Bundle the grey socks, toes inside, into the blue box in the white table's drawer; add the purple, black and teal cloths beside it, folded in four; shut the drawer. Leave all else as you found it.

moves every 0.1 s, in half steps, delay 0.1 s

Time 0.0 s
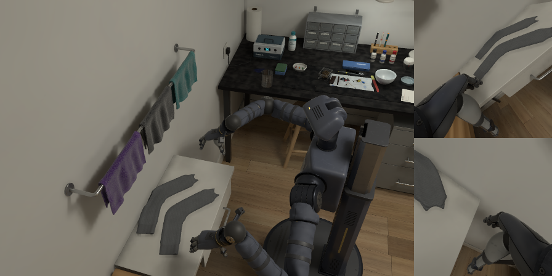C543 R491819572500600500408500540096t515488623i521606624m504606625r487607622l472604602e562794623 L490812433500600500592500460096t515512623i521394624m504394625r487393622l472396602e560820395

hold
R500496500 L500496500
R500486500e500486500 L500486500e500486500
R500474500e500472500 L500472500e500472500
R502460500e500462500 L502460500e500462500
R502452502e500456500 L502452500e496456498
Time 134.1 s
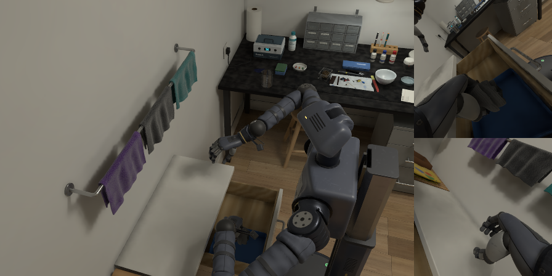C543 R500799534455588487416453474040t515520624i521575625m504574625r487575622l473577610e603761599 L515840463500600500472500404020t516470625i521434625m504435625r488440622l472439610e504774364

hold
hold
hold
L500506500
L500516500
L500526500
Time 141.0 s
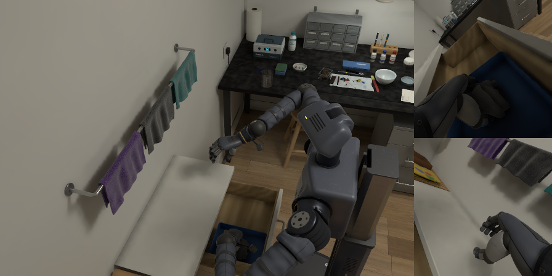C543 R500799534455588487416453474040t515520624i521575625m504574625r487575622l473577610e603761599 L515862463500600500472500404066t515493624i521413626m504412626r487412622l473410609e506783367

L498500498
Lt500506500i500494500m500494500r500494500l500495498
hold
hold
hold
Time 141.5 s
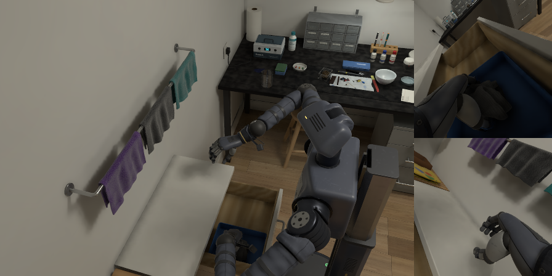C543 R500799534455588487416453474040t515520624i521575625m504574625r487575622l473577610e603761599 L515862463500600500472500404079t515500624i521406626m504406626r487406622l473404607e506783367

Lt500506500i500494500m500494500r500494500l500496498
Lt500506500
hold
hold
Lt500505499i500495499m501494500r500494500l500495498
Lt500505499
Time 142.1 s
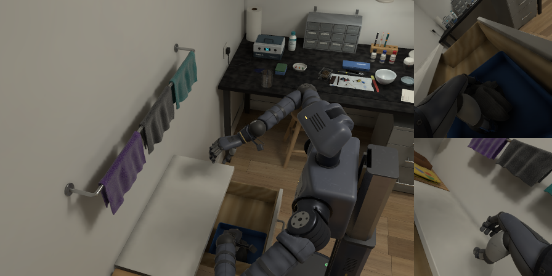C543 R500799534455588487416453474040t515520624i521575625m504574625r487575622l473577610e603761599 L515862463500600500472500404094t515507624i521398625m504398626r487398622l472399604e506783367

hold
hold
hold
hold
hold
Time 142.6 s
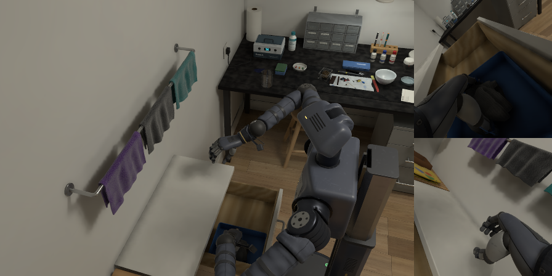C543 R500799534455588487416453474040t515520624i521575625m504574625r487575622l473577610e603761599 L515862463500600500472500404096t515511623i521395625m504395626r487394622l473398603e506783367

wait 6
L502490500
L502478500
L500464500
L500456498
L500452498
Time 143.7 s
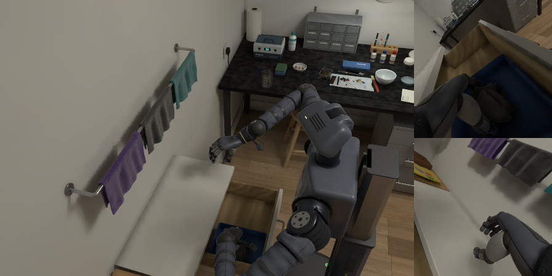C543 R500799534455588487416453474040t515520624i521575625m504574625r487575622l473577610e603761599 L515856463500600500472500404096t515511623i521395625m504395626r487394622l473398603e505780366

L500452500
L500452500
L500454500
L500454500500498500500
L500454498502496500500
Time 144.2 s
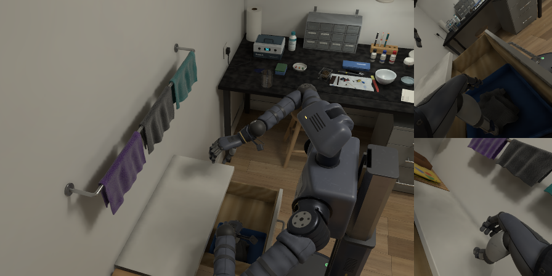C543 R500799534455588487416453474040t515520624i521575625m504574625r487575622l473577610e603761599 L515843463500600500472500404096t515511623i521395625m504395626r487394622l473398603e505775363

L496456494502494498500
L493456492504490498500
L491454491504488500500
L489458485504488500500
L487462485504490498500
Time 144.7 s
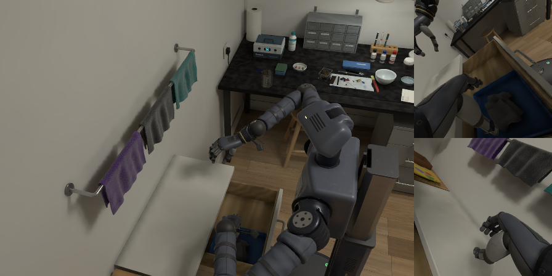C543 R500799534455588486416453474040t515520624i521575625m504574625r487575622l473577610e603761599 L513830460500600503481503402096t515511623i521395625m504395626r487394622l473398603e508769357

L487466487504492498500
L491474489502494500500
L493484492
L498492496500498500500
hold
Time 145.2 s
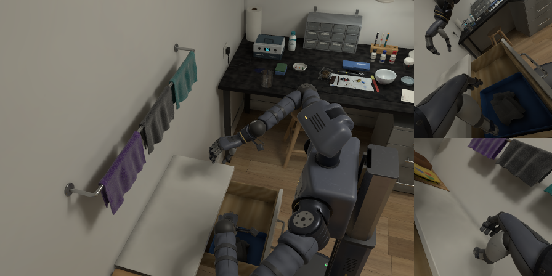C543 R500799534455588487416453474040t515520624i521575625m504574625r487575622l473577610e603761599 L511824458501600505486505401096t515511623i521395625m504395626r487394622l473398603e510766354

hold
L500500500
hold
hold
Lt500501500i500499500
Ll499498499
Lm500499500r500499500
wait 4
R498500498500500502500 L492496497502494500500i500501500r500502500l500501501
R498498498498502504500t500501500l500499500 L481494493504486502500t500493502i500504501m500502500r500507500l500504502
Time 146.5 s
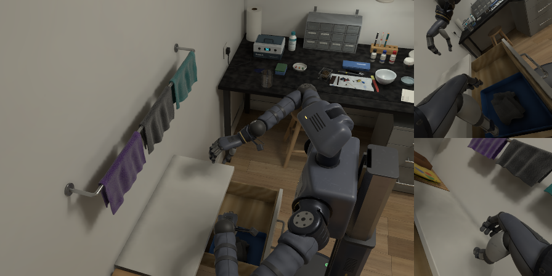C543 R500799534454588487416453474040t515520624i521575625m504574625r487575622l473577610e603761599 L511824458501600506488506401096t515512623i521397625m504394626r487394622l472396603e511766353

R496498494496502506500t499500500i500499500 L469490490506476502500t500497501i500502501m500503500r500503500l500502501
R493496492497502508500t500501500i500500501r500499500 L461486489508470503500t500493501i500500499m500509500r500505500l500504502
R489496491499502510500i500499500m500499500 L459484487508468503500m500510500r500505500l500505503
R489496491499504510500l500499500 L459482487508468503500t500492500i500505499m500507500r500509500
R489496489499504510500 L459482489510468503500t500496500i500504500m500504500r500505500l501506503
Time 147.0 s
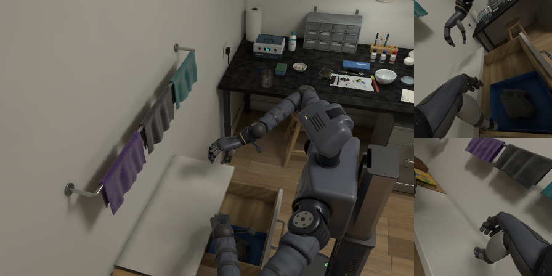C543 R497798532448584486419446477038t515520624i521573625m504574625r487574622l473576609e602764599 L500820455496599512514513402084t515502625i521403625m504404626r487404622l472403606e516764347

R489494489497502510500t500501500i500499500r500499500 L461482487510468503500t500494500i500508500m500508500r500508500
R489494487497502510500 L461482487508468503500t500497500i500502500m500501499r500504500l500504502
R489492485497504510500i501500500 L461482485508468503500t500485501i500508501m500503500r500504500l500503501
R487492483497504510500i500499500m500499500 L461480485508468503500t500495500i500506500m500505500r500505500l500505501
R485492485499502510500i500499500m499500500l500499500 L463480487508470503500t500492499i500510499m500512500r500509500l500510501
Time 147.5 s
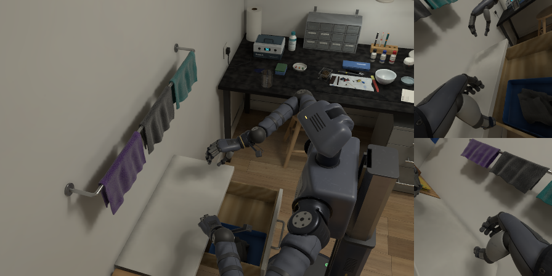C543 R494796528440578485424438481037t515521624i521573625m504573625r487573622l473576609e598770597 L489815452489598518542521412063t515490625i521413626m505411625r487412622l473411609e521762343

R485492483499502508500m500499500 L463480487508468503500t500494499i500509499m499512500r500511500l500510500e507490491
R485492483497504508500t500501500r500499500 L463480485508468503500t500491500i500512500m499512500
R484492481497502510500 L463478485508468503500t500497500i500504500m500501500r500506500l500504500
R484490481499502510500t500501500 L465480485508468503500t500489498i500506499m500503499r500506500l500505500
R484490481497504512500 L465478485511472509500t500499500i500503500m500504500r500503500l500503500
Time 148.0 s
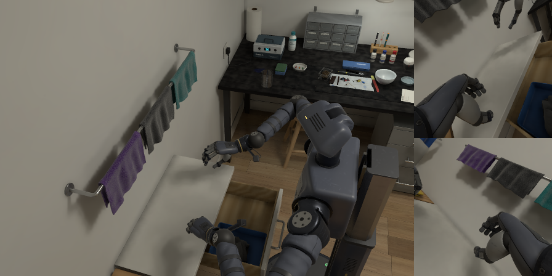C543 R490794524433573485429432484035t515522624i521572625m504572625r487572622l473575609e593776595 L480810448481596521563528427044t515483625i521425625m504423625r487424622l472422609e523761342

R484490479495506514500l500499500 L467478485513478513500t500497500i500504500r500505500l500504500
R484490475495508516500m500499500 L467480483516482519500t500498501i500503501m500504501l500503500
R482488473495510518500t500501500m499500500r500499500e472544476 L468480480518484523500t500496500i500503500m500504500r500503500l500504500
R482488471493510519500i500499500m500499500 L468478480518486525500i500501500m500502500l500502500
R480488470493510519500i500499500l499499500 L468476480518486525500t501488498i500506499m500504499r500501500
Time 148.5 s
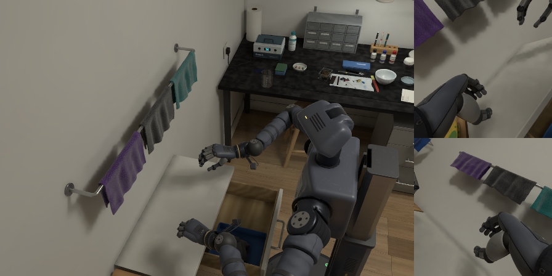C543 R485790518423562487439422492034t515522624i521572625m504572625r487572622l473574609e587787589 L470804444462588529569548445031t515476624i521431625m504430626r488430622l472428609e528761339

R477488468495510518500t500505499i500498500m500499500 L468478480518486525500t500497500i500501500m500501500
R477486466496510520500t500501500i499500500r500499500l500499500 L468476480518486525500t500493498i500504499m500503499r500501500l500501500
R477486464496510520500i500499500m500499500 L468476480518486525500t499505501i500498501m501500500
R475486464495510518500t500499500m501500500l500499500e462542453 L470476480518486525500t499504501i500499501m501500500
R475484464493510519500m500499500 L471476482518488525500m500499500
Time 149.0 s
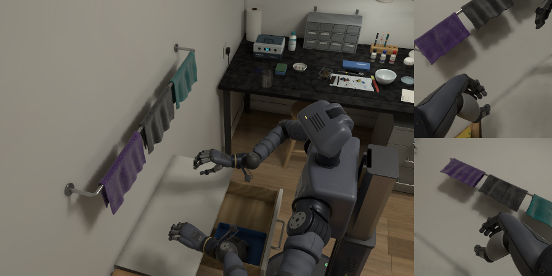C543 R478786509412547492453412501031t515524624i521570625m504570625r487571622l473573609e577801577 L461797438440571535561570464024t515471624i521433625m504433625r488431622l472430609e530762338

R475482464493508519500m500500501r500499500 L471474482518488525500m499500500r500501500
R473482466495508518500m500499500 L471472484518486525500
R473482466495510518500l500499500 L471472484518486527500
R473482466498508520500t500504499i500498499m500498499 L471474486516490529500
R473482466502504524500t500499500i500501500m499500500e469512462 L471472486514492529500
